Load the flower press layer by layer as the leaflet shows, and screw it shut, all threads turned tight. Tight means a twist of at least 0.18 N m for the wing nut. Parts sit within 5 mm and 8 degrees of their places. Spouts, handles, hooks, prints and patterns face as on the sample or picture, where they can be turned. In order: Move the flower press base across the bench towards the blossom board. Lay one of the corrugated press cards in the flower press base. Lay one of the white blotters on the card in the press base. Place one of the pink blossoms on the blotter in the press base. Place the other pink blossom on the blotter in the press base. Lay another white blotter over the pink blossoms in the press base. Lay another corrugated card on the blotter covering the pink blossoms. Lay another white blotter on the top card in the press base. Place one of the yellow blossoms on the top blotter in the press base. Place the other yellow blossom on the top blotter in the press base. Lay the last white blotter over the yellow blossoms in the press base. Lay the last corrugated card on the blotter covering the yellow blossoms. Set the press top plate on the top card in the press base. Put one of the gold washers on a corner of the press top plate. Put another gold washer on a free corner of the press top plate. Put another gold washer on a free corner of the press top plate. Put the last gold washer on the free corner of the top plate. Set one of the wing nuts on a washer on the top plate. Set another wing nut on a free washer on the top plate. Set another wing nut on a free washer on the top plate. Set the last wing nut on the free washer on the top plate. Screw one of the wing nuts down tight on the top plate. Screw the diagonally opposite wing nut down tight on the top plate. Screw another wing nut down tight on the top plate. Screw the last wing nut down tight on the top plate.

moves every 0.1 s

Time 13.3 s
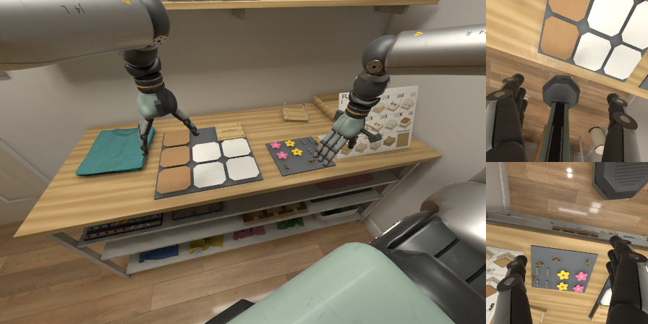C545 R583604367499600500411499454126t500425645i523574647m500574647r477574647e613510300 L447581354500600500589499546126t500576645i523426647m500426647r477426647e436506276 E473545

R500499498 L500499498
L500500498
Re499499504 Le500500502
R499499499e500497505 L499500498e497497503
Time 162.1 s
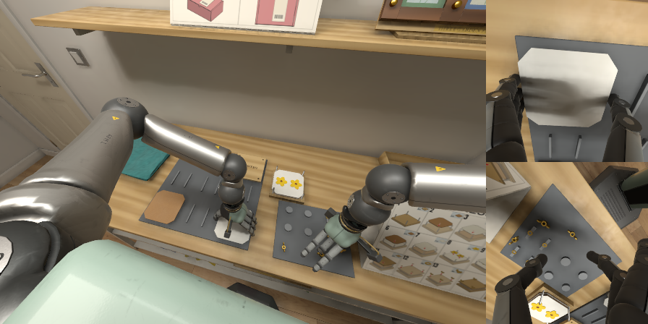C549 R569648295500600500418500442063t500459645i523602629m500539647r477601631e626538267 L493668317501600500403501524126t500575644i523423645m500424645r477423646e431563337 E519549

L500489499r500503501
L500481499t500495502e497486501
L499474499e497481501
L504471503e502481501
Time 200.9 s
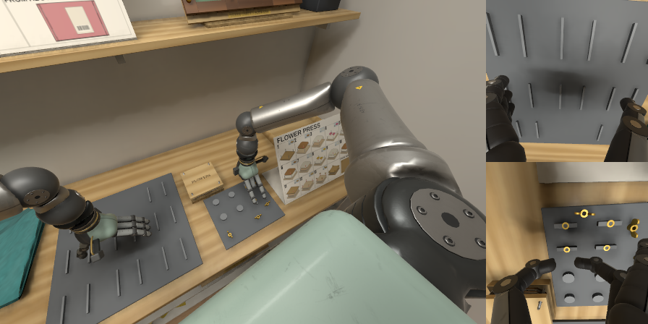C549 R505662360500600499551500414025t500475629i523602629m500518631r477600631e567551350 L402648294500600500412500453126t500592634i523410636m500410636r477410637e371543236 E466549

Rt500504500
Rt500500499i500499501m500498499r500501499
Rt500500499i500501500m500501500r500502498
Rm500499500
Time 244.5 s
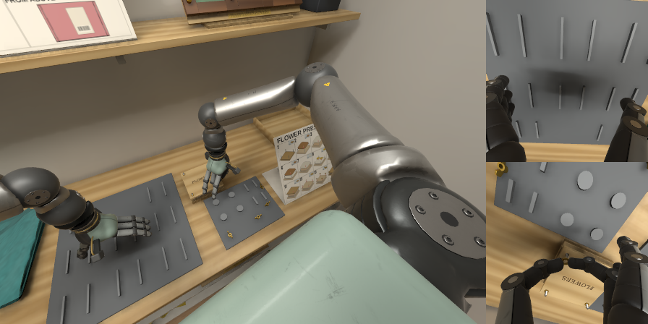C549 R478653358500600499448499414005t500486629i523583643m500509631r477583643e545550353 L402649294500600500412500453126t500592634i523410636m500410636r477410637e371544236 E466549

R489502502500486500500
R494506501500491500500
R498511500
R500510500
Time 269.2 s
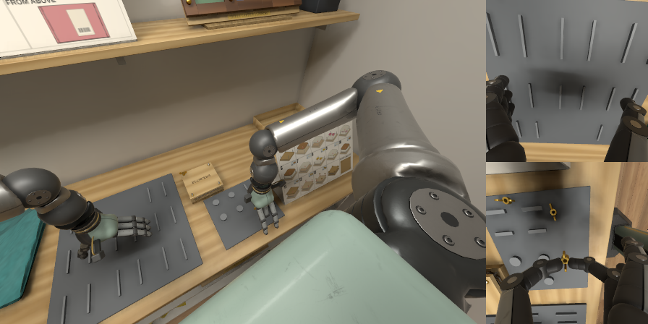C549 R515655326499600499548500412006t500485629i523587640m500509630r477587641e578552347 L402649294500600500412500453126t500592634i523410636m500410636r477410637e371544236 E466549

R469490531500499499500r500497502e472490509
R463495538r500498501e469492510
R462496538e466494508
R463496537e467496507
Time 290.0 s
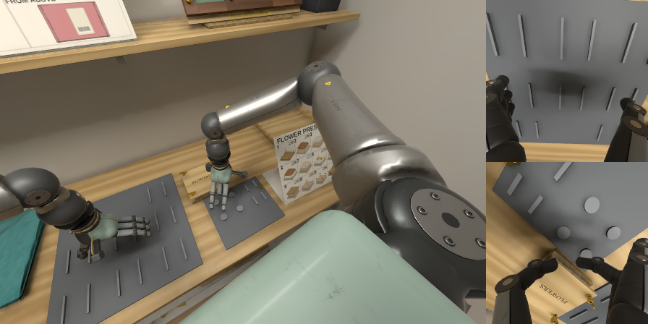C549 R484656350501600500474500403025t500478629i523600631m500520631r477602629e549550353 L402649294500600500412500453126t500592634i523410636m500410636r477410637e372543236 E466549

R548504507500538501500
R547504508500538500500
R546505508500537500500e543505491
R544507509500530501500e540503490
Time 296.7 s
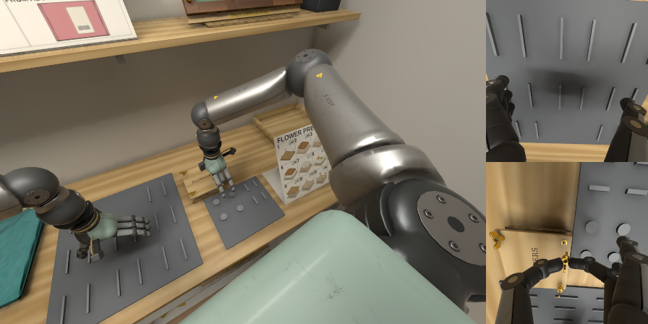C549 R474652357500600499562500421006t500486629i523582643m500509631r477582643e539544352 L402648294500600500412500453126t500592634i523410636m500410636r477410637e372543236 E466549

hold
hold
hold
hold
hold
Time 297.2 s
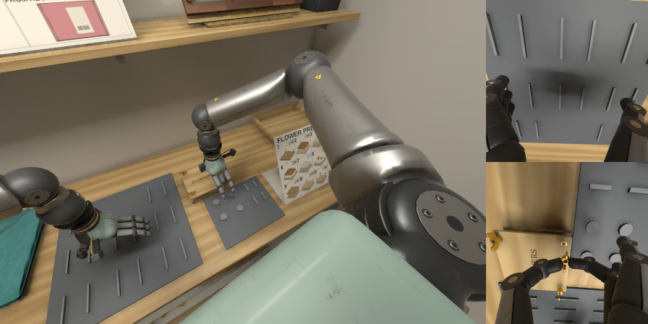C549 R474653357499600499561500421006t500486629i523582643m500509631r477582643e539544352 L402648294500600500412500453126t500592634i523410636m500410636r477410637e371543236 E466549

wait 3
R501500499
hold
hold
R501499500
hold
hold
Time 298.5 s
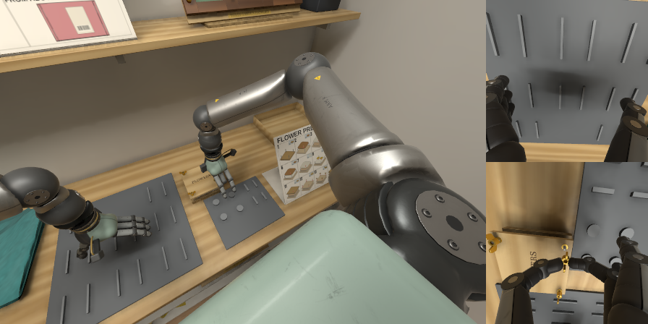C549 R474654358499600499564500423006t500486629i523582643m500509631r477582643e538545352 L402648294500600500412500453126t500592634i523410636m500410636r477410637e371543236 E466549

R503504501501497500500
R502504501500497500500
R502504501500497499500
R501504501501497499500
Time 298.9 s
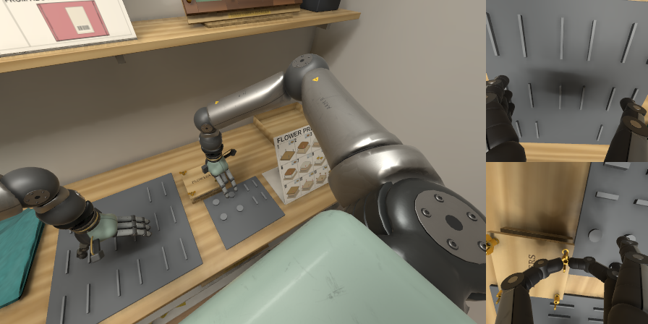C549 R475656359500600500568499426006t500486629i523582643m500509631r477582643e538546352 L402648294500600500412500453126t500592634i523410636m500410636r477410637e371543236 E466549

R501504500
R501504499
R501505499
R501505499
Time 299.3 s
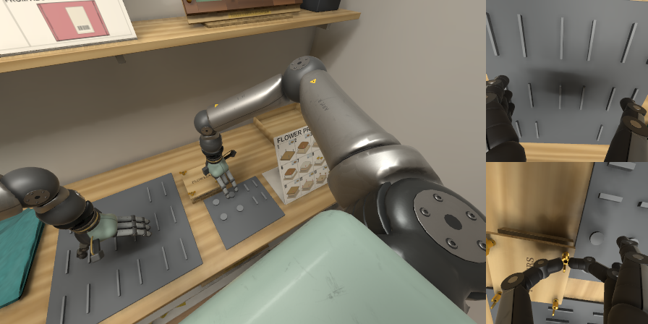C549 R475659359501600501569500428006t500486629i523582643m500509631r477582643e537547352 L402648294500600500412500453126t500592634i523410636m500410636r477410637e372543236 E466549

R501505499
R500504499
R501499499
hold
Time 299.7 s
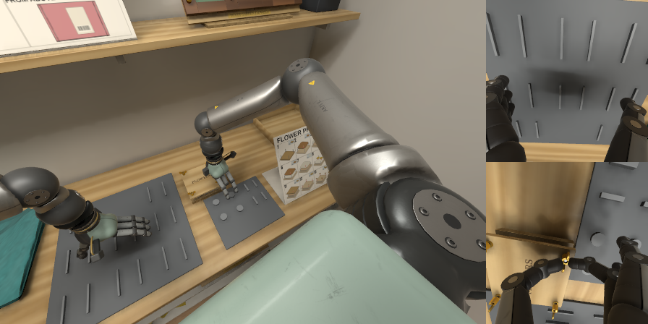C549 R475660360501600501569500428005t500486629i523582643m500509631r477582643e537548352 L402648294500600500412500453126t500592634i523410636m500410636r477410637e371543236 E466549

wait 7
Rt500502499m500497498
Rt500501500m500499500
Rt500499500m500501500
hold
Rt500498500m500502500
R500498499t500496500i500508496m500505500r500508496
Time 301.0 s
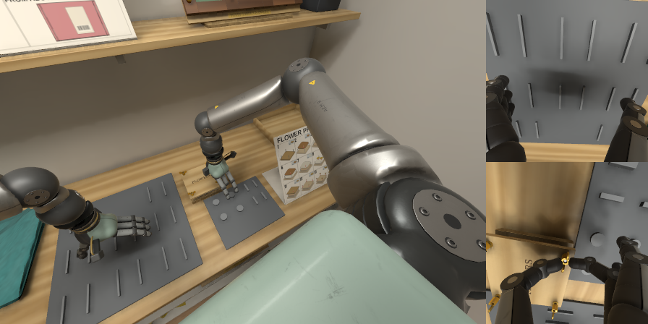C549 R475660359501600501569500428007t500485629i523582643m500510631r477582643e537548352 L402648294500600500412500453126t500592634i523410636m500410636r477410637e371543236 E466549

R500494499t500493500i500513492m500508500r500513492
R500489499t500493500i500513491m500509500r500513491
R501483499t500496500i500511492m500507500r500512491
R501479499i500509493
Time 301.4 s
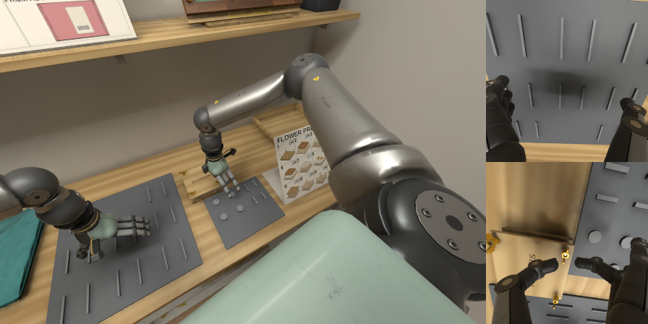C549 R475656359501600500569500428022t500478629i523596634m500519631r477596634e538545352 L402648294500600500412500453126t500592634i523410636m500410636r477410637e372543236 E466549

R501481500r500505496
R500487499r500504497
R500493499
Ri500501499
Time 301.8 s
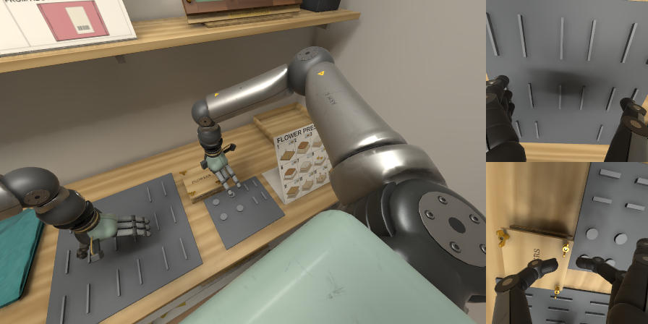C549 R475650359501600501569500428025t500478629i523602630m500520631r477602629e539542352 L402648294500600500412500453126t500592634i523410636m500410636r477410637e371543236 E466549

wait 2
R501499499t500498502i500499501m500502502r500499501
Rt500487511i500493506m500513511r500492506
Rt500468517i500482512m500533517r500482512
Rt500456513i500477514m500541513r500477514
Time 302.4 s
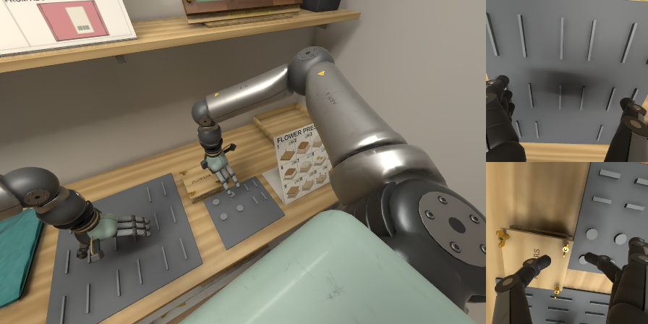C549 R475650359501600500569500428067t500458644i523590638m500543646r477590638e540542352 L402648294500600500412500453126t500592634i523410636m500410636r477410637e371543236 E466549

Rt500463506i500479511m500535505r500480511
Rt500477500m500519500
Rt500486498m500512498
hold
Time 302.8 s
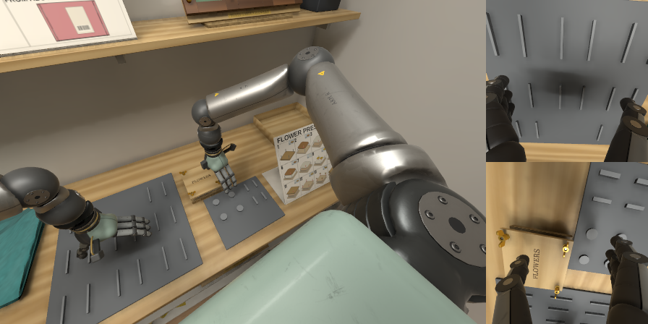C549 R475650359501600500569500428126t500426646i523574646m500572647r477575646e540542352 L402648294500600500412500453126t500592634i523410636m500410636r477410637e371543236 E466549

hold
R497499504500504501500t500503499i500496500m500496499r500496500 L506499505500497500500t500498502i500504503m500503503r500506504
R493499510500509501500t500507499i500492500m500492500r500492500 L512499512500493500500t500495504i500508505m500507505r500509506
R488499517500514500500t500510499i500490500m500490500r500490500 L519499522500489500500t500492506i500510507m500510507r500511507
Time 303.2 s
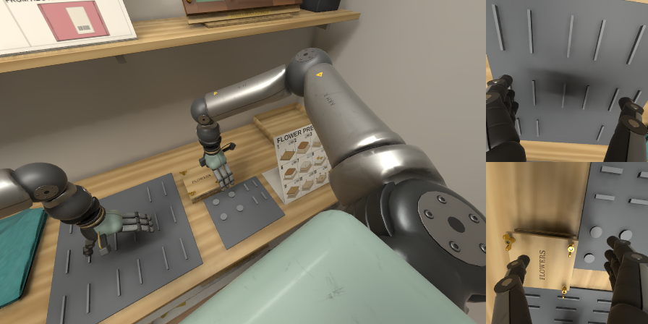C549 R473650363501600500562500422119t500430645i523568647m500567647r477568647e539543352 L406648298500600500415500447126t500589636i523415640m500414640r477416641e373544239 E466549

R483499524500520500500t500510500i500490500m500490500r500490500 L526500530500485500500t500489507i500511507m500511507r500512507
R478500531499526501500t500509500i500490500m500490500r500490500 L529500534500483500500t500488508i500512506m500511506r500512505
R476500535500529501500t500507500i500490500m500490500r500490500 L531499536501482500500t500488506i500512504m500512504r500512503
R478499532500527501500t500506500i500489500m500489500r500489500 L531499536501481500500t500489504i500512502m500512502r500511501e529504536
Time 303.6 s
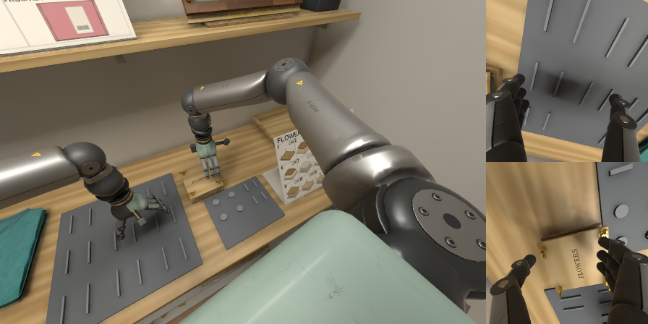C549 R465650375500600499532499405099t500440645i523557647m500556647r477557647e528547350 L417648312501600500430501429126t500578644i523427646m500426646r477429647e382547253 E466549

R481500525500522501500t500506500i500489500m500489500r500489500 L531499534501481500500t500490501i500510500m500511500r500510500e534498536
R486500519501516501500t500507500i500489500m500489500r500489500 L532498535501481500500t500494500i500510500m500510500r500510500e537497535
R492499512501510500500t500508499i500489500m500489500r500489500 L531499535501482500500t500495500i500509500m500509500r500510500
R496498505501505500500t500509499i500489500m500488500r500488500 L531498536501482500500t500494500i500510500m500510500r500510500
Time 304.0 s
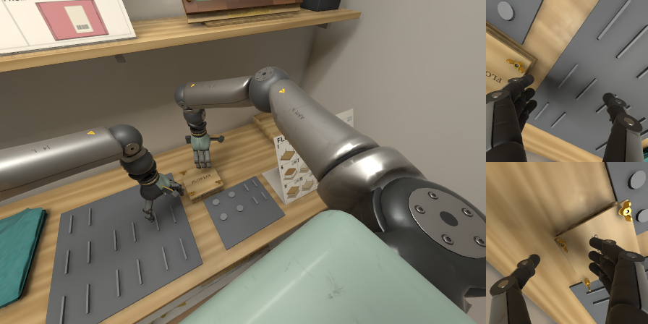C549 R458650384499600499506499400075t500448645i523542647m500541647r477542647e517551347 L432648330501600501456501410108t500568645i523442647m500442647r477444647e397546268 E466549

Rt500510500i500488500m500488500r500488500 L530500534500482500500t500491500i500511500m500511500r500511500e544505529
Rt500510500i500488500m500488500r500488500 L529502533501482500500t500489500i500511500m500511500r500511500e546502526
Rt500510500i500488500m500488500r500488500 L527503532501483501500t500489500i500511500m500511500r500511500
Rt500510500i500488500m500488500r500488500 L520504523501488500500t500490500i500511500m500511500r500511500
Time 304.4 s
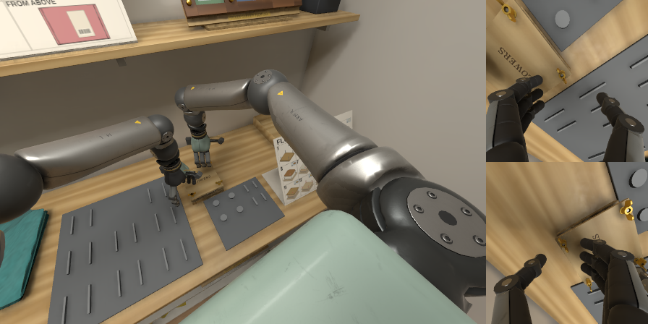C549 R458652384499600499505499400053t500457645i523529647m500528647r477529647e517552347 L443651343500600500479500402087t500558646i523454647m500454647r477455647e416551279 E466549

Rt500510500i500488500m500489500r500489500 L514503514501492500500t500490500i500511500m500511500r500511500
Rt500511500i500489500m500494500r500489500 L505501506501496500500t500490500i500511500m500512500r500512500
Rt500512500i500495500m500494500r500495500 L501500500t500489500i500512500m500512500r500512500
Rt500512500i500496500m500495500r500495500 Lt500489500i500512500m500512500r500512500
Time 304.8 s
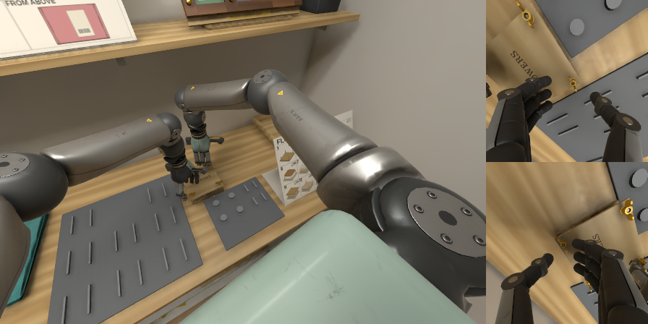C549 R458652384499600499506499400029t500471645i523517647m500517647r477517647e517552347 L447652347500600501486501401059t500545646i523469647m500469647r477471647e422553282 E466549

Rt500512500 Lt500490500i500512500m500512500r500512500
Rt500507500m500499500r500499500 Lt500490500i500512500m500512500r500512500
Rt500503499i500497499m500497499r500497499 Lt500490500i500508500m500511500r500506500
Rt500502500i500499500m500499500r500499500 Lt500489499i500506499m500506499r500506499
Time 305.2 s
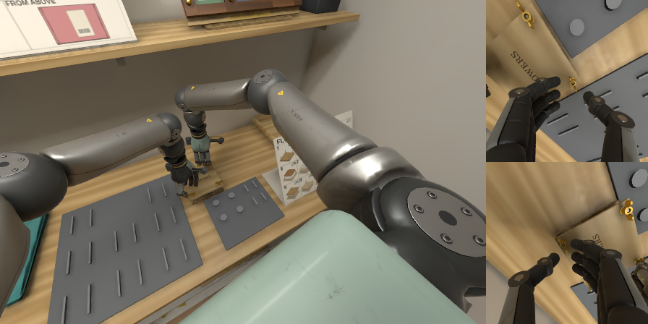C549 R458652384499600499506499400018t500479645i523515647m500514647r477515647e517552347 L447652347500600501486501401037t500536646i523481647m500481647r477482647e422553282 E466549

Rt500505500 Lt500488499i500505499m500504499
Rt500503500i500499500m500499500r500499500 Lt500487500i500503500m500502500
Rt500505498i500497499m500498499r500497499 Lt500487500i500502500r500501500
Rt500502500i500501500m500501500r500501500 Lt500498499i500502500m500502500r500502500
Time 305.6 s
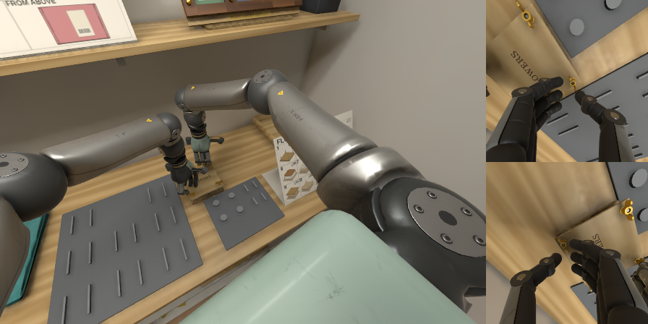C549 R458652384499600499506499400013t500482645i523513646m500513646r477513646e517552347 L447652347500600501486501401019t500522645i523485647m500485647r477485646e422553282 E466549

Rr500501500 Lt500494497i500504499m500504499r500504499
Ri500502500 Lt500497500i500500501m500500499r500500501
Lt500496500i500501500m500501500r500501500
Lt500492498i500503499m500503499r500503499
Lt500500501i500499500m500499501r500499500
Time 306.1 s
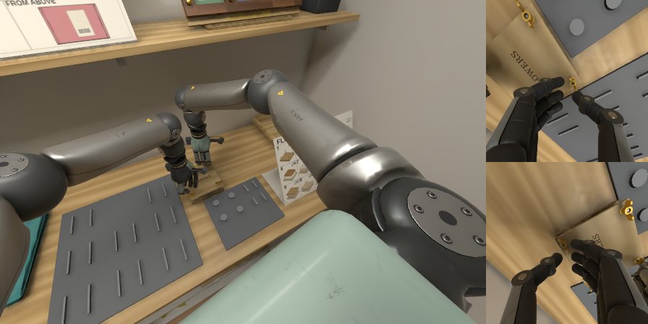C549 R458652384499600499506499400013t500484645i523515646m500514647r477514646e517552347 L447652347500600501486501401011t500516644i523487646m500488646r477488646e422553282 E466549

Lt500500501
Lm500497501
hold
L499499497
R500498497
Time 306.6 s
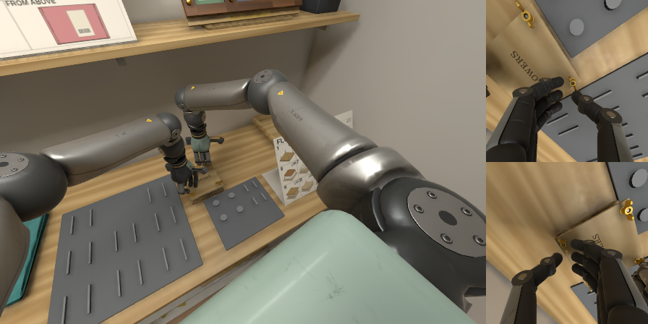C549 R458652384499600499506499400013t500484645i523515646m500514647r477514646e517552347 L447652347500600501486501401013t500516645i523486647m500486647r477486646e422553282 E466549

hold
R500499498
hold
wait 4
R505502502500501500500 L504501493500498500500
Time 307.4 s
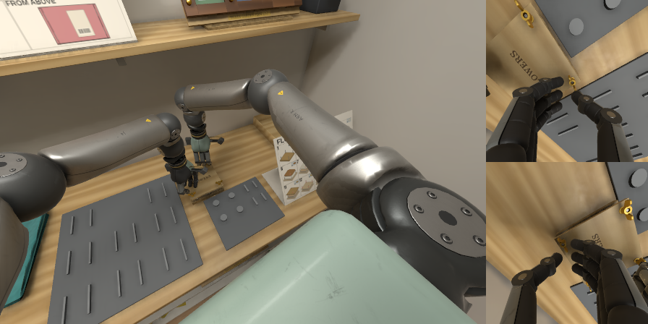C549 R458652384499600499506499400013t500484645i523515646m500514647r477514646e517552347 L446652347500600501486501401013t500516645i523486647m500485647r477486646e422553282 E466549

R508505505 L508504490500496500500
R507508503 L506507492
R502509499 L501509496
R500510498 L499510498
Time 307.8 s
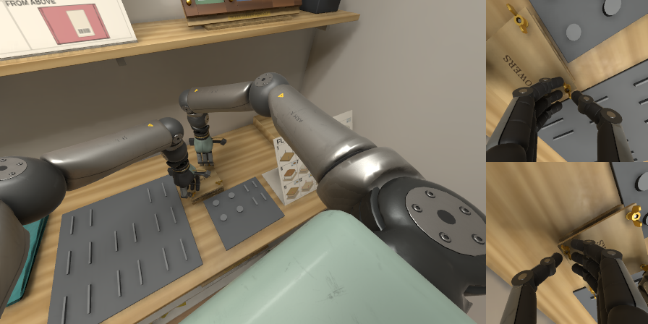C549 R460655386499600499505499400013t500484645i523515646m500514647r477514646e517554347 L449655345500600501489501401013t500516645i523486647m500485647r477486646e421555281 E466549

R500509498500501500500 L499509498500504500500
R500505498500508500500 L500505498500525500500
R500500498500515500500 L501500499500547500500
R501498498500518500500 L500498499500556500500e508484504
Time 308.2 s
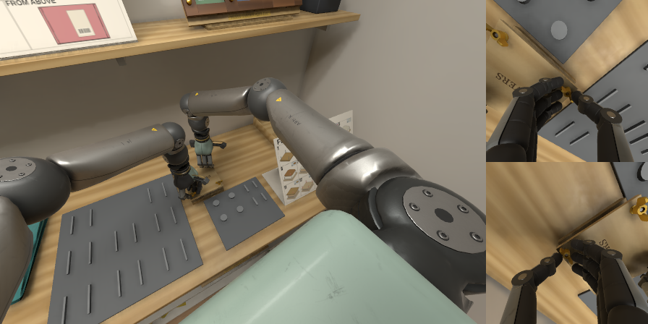C549 R460658386499600499493499400013t500484645i523515646m500514647r477514646e517557346 L449658345500600500454501411013t500516645i523486647m500485647r477486646e422555282 E466549

R501498499500519500500 L499499499500559500500
R500499498500519500500 L499499499500558500500
R499499498501518500500 L499499499500558500500
R500499498500518500500 L499499499500557500500
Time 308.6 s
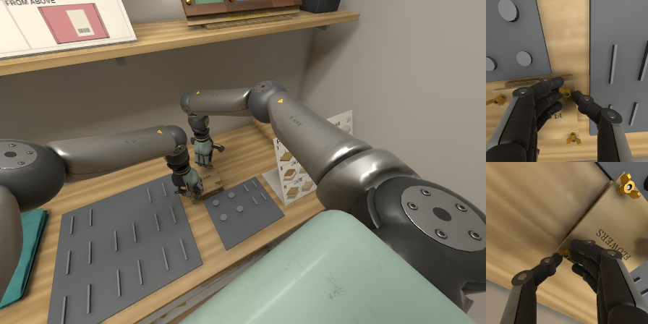C549 R460658386499600499468499405013t500484645i523515646m500514647r477514646e517558347 L449658345500600500405500469014t500517645i523486647m500485647r477486646e425547283 E466549

R501499498500518500500 L499498499500557500500e504495501
R500499498500518500500 L500499499500556500500e501502501
R500499498500518500500 L500499499500556500500t500499499e501503501
R500499498500517500500t500501500 L500499498500556500500m500501499e500503500
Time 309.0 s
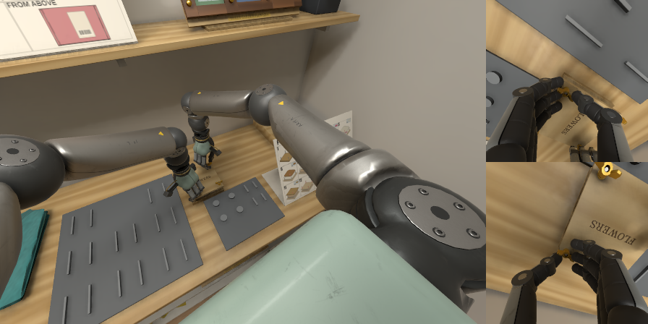C549 R460658386499600499443498418014t500483645i523515646m500515647r477514646e517560346 L449659345500600501415500552015t500517645i523486647m500484647r477486646e426546283 E466549

R501499498500517500500e496501499 L500499498500556500500m500502499e501504500
R501498498500518500500 L499498498500556500500m500502499e501501500
R500498498500518500500 L499499498500557501500e502502501
R500499498500518500500 L499499498500557501500t500499500e502503501
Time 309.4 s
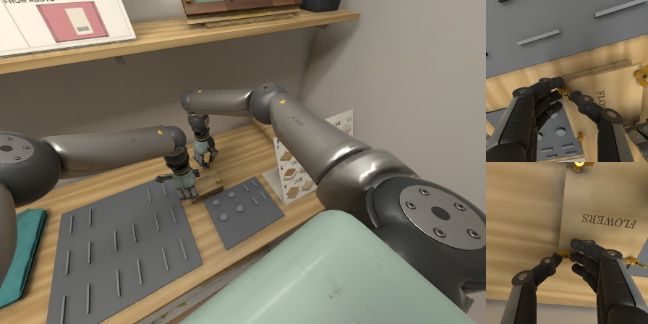C549 R460657386499600499421498439014t500483645i523515646m500515647r477514646e518559347 L449657345500600501494499600014t500516645i523486647m500485647r477486646e426545282 E466549

R500499498500517500500m500499499 L499499499500555500500m500502500e503503501
R500498497500500500500 L500498499500529500500e497513500
R500495498501470500500t500502499 L500495498500484500500
R500492498501448500500 L499493497500452500500m500503499
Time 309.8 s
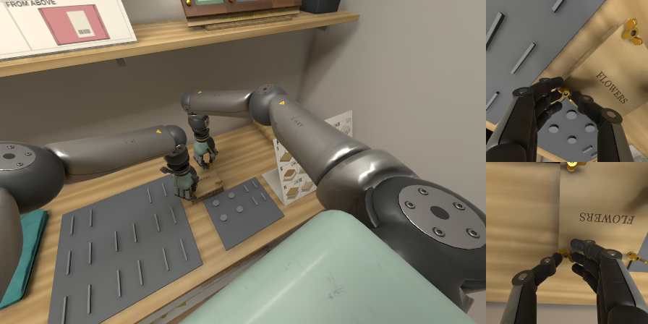C549 R460658386499600499419498441013t500483645i523515646m500514646r477514646e518559347 L449658345500600501536499593014t500516645i523486647m500484647r477486646e423549282 E466549

R501490498500441500500t500501499 L500490498500442500500
R501491498500442500500 L500491498500442500500t500501500m500500499
R501493498501442500500t500499500 L500494498501443500500m500499500
R501496498501444500500 L501497498501444500500
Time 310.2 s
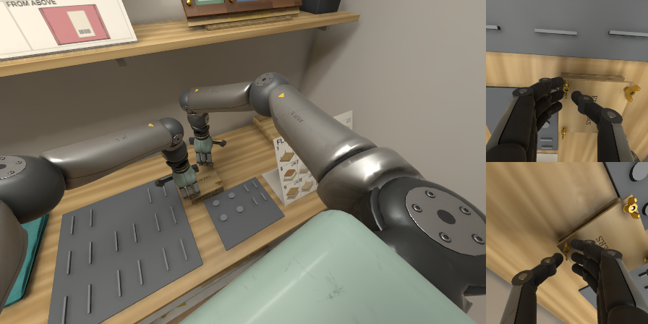C549 R460654386499600499504499400012t500485644i523515646m500514646r477514646e518553347 L448654345500600501444499583012t500516645i523486647m500486646r477486646e420555281 E466549

R501498499500443500500 L500498498500443499500
R500499499500443500500 L500499498500443499500e501509500
R500499498500444500500 L500500498500443500500e503503500
R500499498501443500500 L500499498500443500500e503502501
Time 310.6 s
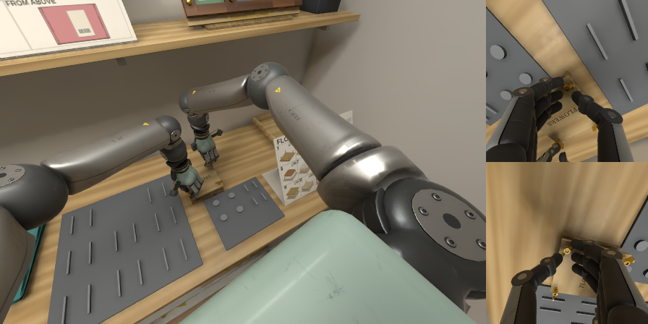C549 R460654386499600499572500431012t500484644i523515646m500514646r477514646e516547346 L449654345501600501402500521013t500516645i523486647m500486646r477486646e420558281 E466549

R501498498501445500500 L500499498500445500500e503501500
R501499498500443500500e495496498 L500499499500443500500e504501500
R500499498500443500500e496502499 L500499499501443500500e502500501
R500500499500445500500e497504499 L500499498501444500500e501502501
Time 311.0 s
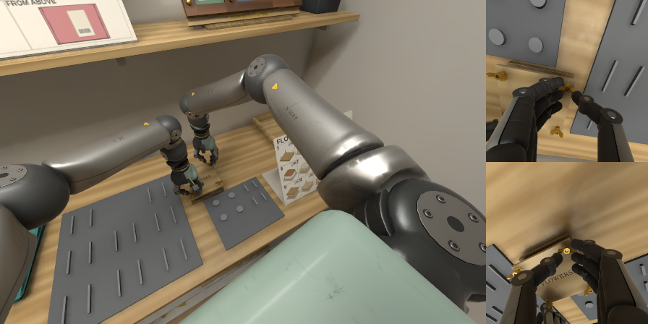C549 R460654386499600499598501520012t500484644i523515646m500514646r477514646e515544346 L449654345500600501427501432013t500517645i523486647m500486646r477486646e420558281 E466549

R500500499500445500500e496504499 L500500498500444500500e503505500
R500502498500447500500 L500503498500448499500
R500508498500467500500 L500508498500468500500
R500511498500493500500 L500512497500493500500
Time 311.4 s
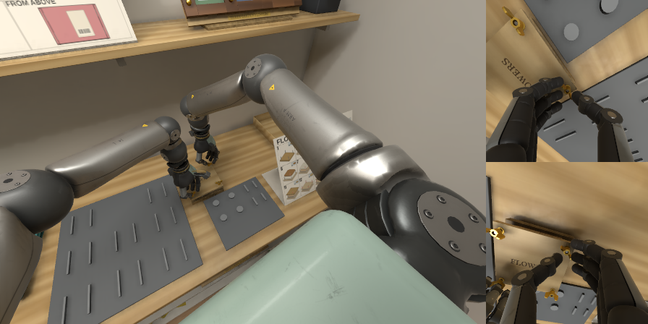C549 R460656386499600499562501578012t500484644i523515646m500514646r477514646e513544345 L449656345500600501488501401013t500517645i523486647m500486646r477486646e420562281 E466549

R500507498500524500500 L500508499500523500500
R500502498500547500500 L500502499500547500500
R500499499500557500500 L500498499501557500500
R501499498500558500500m500500501 L499498498501558500500t500499500
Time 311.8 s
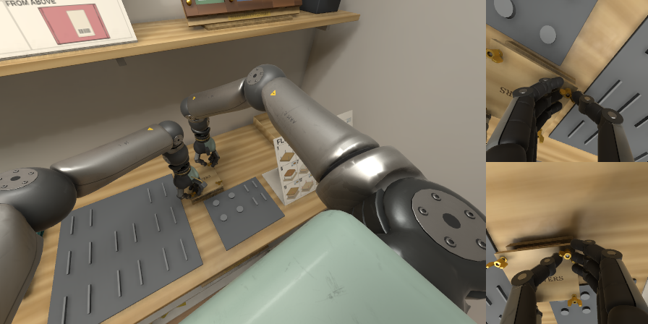C549 R460658386499600499591502542013t500484644i523515646m500515646r477514646e515550346 L449658345500600501445501416014t500517645i523486647m500486646r477486646e421560281 E466549

R500499498500560500500 L498499498500560500500e506483504
R500498498500559500500 L499499499500559501500t500498500
R500499498500559499500 L499498499500559501500
R500499498500559499500t500501501 L500499499500559500500
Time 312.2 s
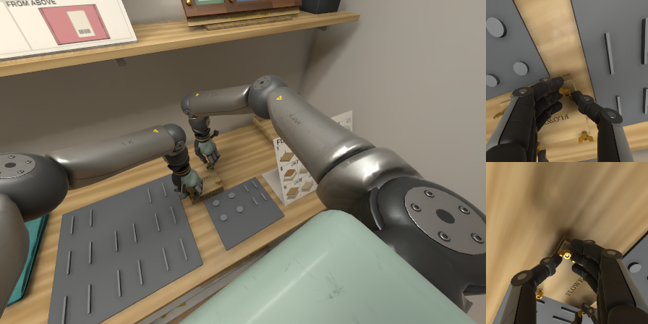C549 R460658386499600499584501446014t500483645i523515646m500515647r477514646e517556347 L448658345500600501400500502014t500517645i523486647m500485647r477486646e422553282 E466549

R499499498500559500500m500499500 L499499499500559500500
R499499498500558500500 L499499499500558500500
R500499497500557500500 L500499499500557500500
R499498498500557500500m500499499 L500499499500557500500e506496501
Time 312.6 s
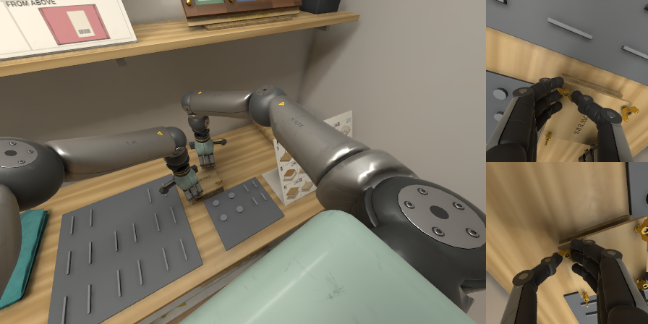C549 R460658386499600499521500402013t500484646i523515646m500515647r477514646e518561347 L448658345500600501430500572014t500516645i523486647m500485647r477486646e425546283 E466549

R499498498500555500500t500500499m500499499e495509497 L500499498500556500500e503502500
R499498498500556500500 L500498498500557500500m500502500e501502501
R499498499500557500500t500501499 L499499498500556501500e502502501
R500499498500556500500 L499500498500556501500e504502501
